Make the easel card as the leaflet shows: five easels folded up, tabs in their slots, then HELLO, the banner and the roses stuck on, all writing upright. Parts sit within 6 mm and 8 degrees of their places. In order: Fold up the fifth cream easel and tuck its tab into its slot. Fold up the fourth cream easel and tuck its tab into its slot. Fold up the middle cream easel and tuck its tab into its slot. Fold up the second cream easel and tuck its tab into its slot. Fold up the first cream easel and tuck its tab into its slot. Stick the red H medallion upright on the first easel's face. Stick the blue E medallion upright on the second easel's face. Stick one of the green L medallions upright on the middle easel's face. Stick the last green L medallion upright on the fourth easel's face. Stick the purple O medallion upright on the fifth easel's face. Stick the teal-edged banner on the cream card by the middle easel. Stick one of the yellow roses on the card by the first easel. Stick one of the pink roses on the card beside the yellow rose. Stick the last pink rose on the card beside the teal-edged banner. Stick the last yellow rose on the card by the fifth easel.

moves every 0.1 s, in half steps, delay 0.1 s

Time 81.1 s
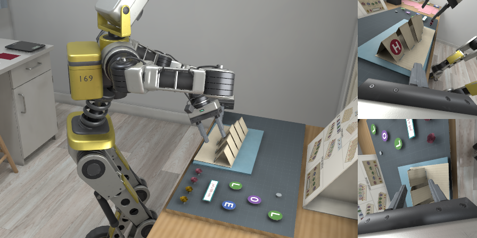C527 R534684571538587469414545522056e526612521 L545698639490547412401500512000e481658699

R499510388511500524500
R509514389513496521500
R514518392515494519500
R519520393516494518500
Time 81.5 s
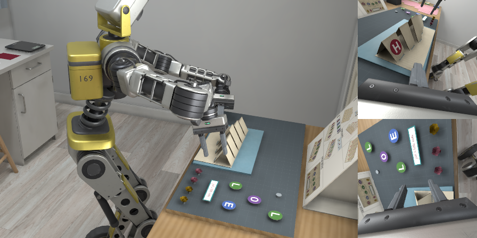C527 R534687544521595478407526524056e496616488 L545698639490547412401500512000e481658699

R521520393516494518500
R521520393516494518500
R521522393516492518500
R522526399516492515500e463514492
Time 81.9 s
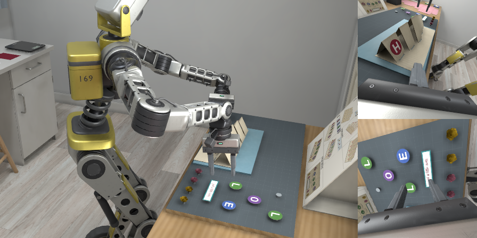C527 R537691524510599490403512523056e480620482 L545698639490547412401500512000e481658699

R518532412514494514500e484512499
R511534445509496508500
R505532477
R500522494499498501500
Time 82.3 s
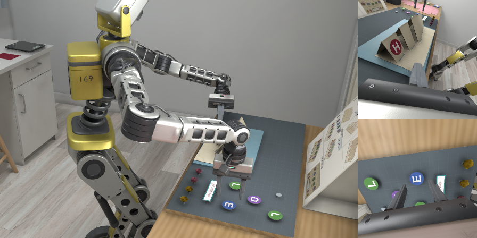C527 R541698505500600501402500519056e476622481 L545698639490547412401500512000e481658699

hold
hold
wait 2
R499500501
R499498501
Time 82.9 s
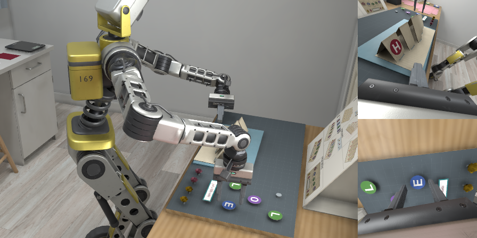C527 R541700505499600500402499519056e477622481 L545698639490547412401500512000e481658699

hold
hold
hold
R499516499500502500500
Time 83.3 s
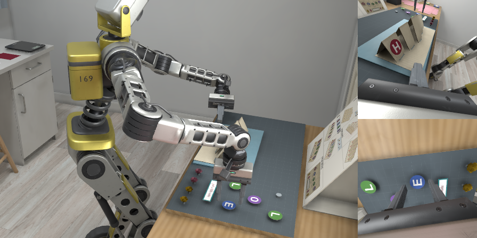C527 R541699505499600500402499519056e477622481 L545698639490547412401500512000e481658699

R497530497500504497500
R497528497
R499516499
R500506500
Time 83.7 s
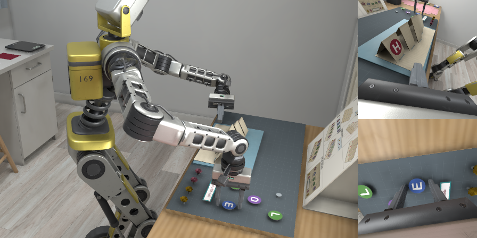C527 R540704505501600500402501521056e477622481 L545698639490547412401500512000e481658699

hold
R501500501500500500481
hold
R500500500
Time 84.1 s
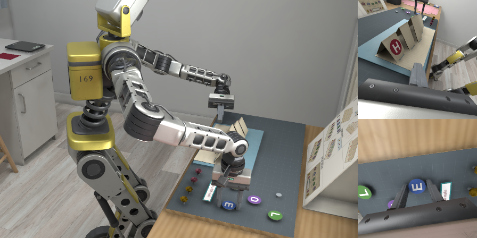C527 R541705505501600500402501521041e478622481 L545698639490547412401500512000e481658699

hold
R500498500
R500484500500500500495
R500468503
R495450517497502497500
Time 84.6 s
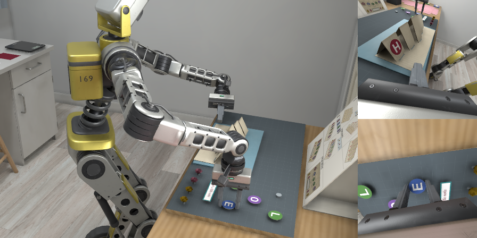C527 R540702505501600500402501521041e476622481 L545698639490547412401500512000e481658699

R492438537493502493500
R487450565488504489500
R482472588483506486500
R480482600480506484500
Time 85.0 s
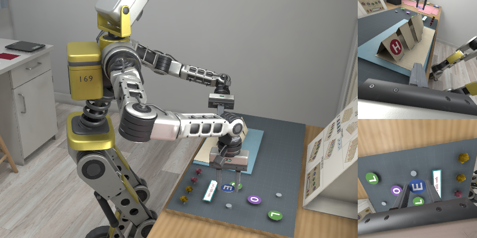C527 R539692513506600495403507522041e474622481 L545698639490547412401500512000e481658699

R481482601481506482500
R481484601483506481500
R481484601483508481500
R483484602484506482500
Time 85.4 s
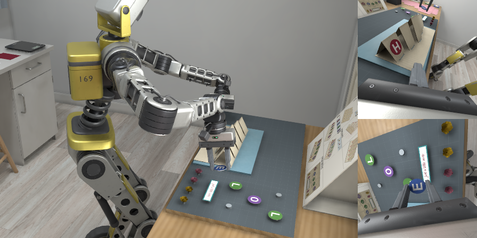C527 R535688535518596480406523524041e489618485 L545698639490547412401500512000e481658699

R486486602485506481500
R491488602487504479500
R497492602489502476500
R504496600494498475500
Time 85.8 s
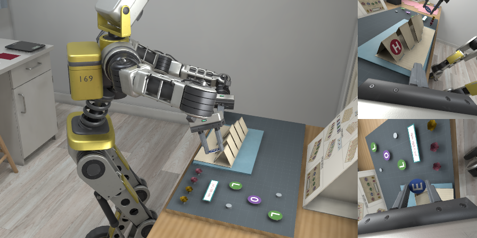C527 R532685559533588467412542523041e521616512 L545698639490547412401500512000e481658699

R511500599497496475500e563506626
R515504597498494473500e549492629
R518504597499492472500e533484634
R519504599501492473500e519480631
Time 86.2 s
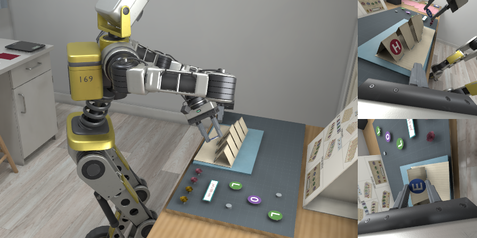C527 R535685581551579465422559519041e532615541 L545698639490547412401500512000e481658699

R519504596501492473500e507490620
R519504596502490472500e497504610
R519506593501490470500e486502614 L500502500
R523506589499492469500e477504611 L500508500
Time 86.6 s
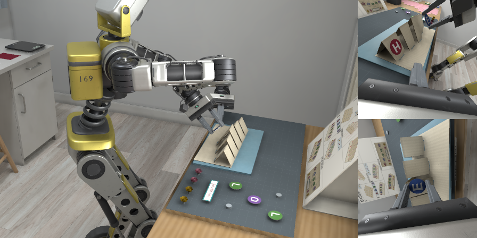C527 R539686601568566469435574515041e532614567 L545698639490547412401500512000e481658699

R532508577498494468500e475510593 L500516500
R544514547496496469500e480524561 L499524499
R550518517494498469500 L499526499
R541518500495498479500 L500526500
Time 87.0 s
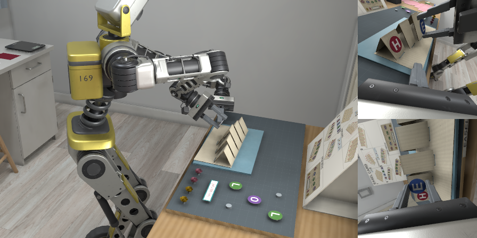C527 R546688614582550470452587511041e528617580 L545701639490546412401500512000e481659698

R528512496497500489500 L499530504
R515508495 L496532504
hold
hold
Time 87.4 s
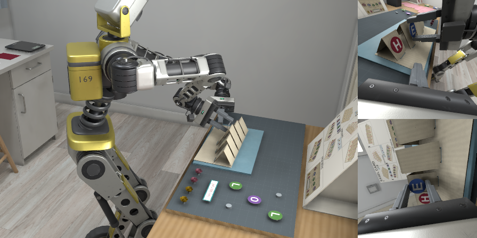C527 R552690614586539469461592509041e527620583 L545701639490544411401502512000e482659697

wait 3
R503502500
hold
hold
R504506501499498499500
R507510501
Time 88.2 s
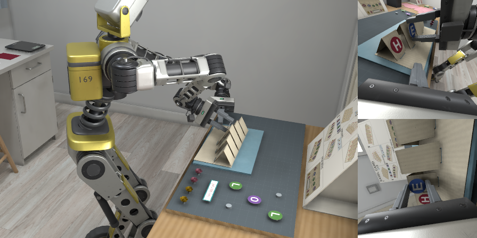C527 R552691614587539469462592508041e527621583 L545701639490544411401502512000e482659697

R506510500500498497500
R503506500498500496500
R501504501
R501506501499500501510
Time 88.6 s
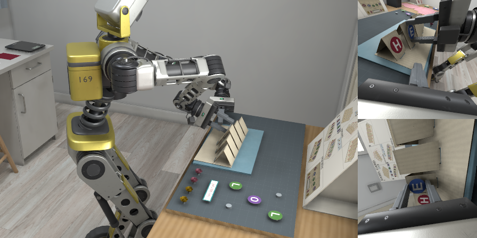C527 R553692614588536469464593507041e527622584 L545701639490544411401502512000e482659697

R503504500
hold
R501510501
R499518501500500500472
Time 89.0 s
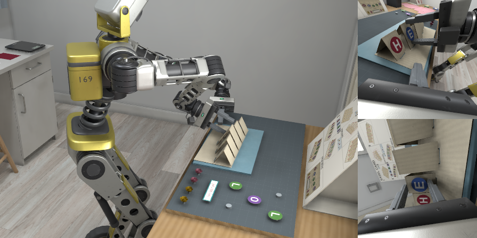C527 R552692614588537469464593507050e527622584 L545701639490544411401502512000e482659697

R499518501
hold
hold
hold
R504506501502500507500
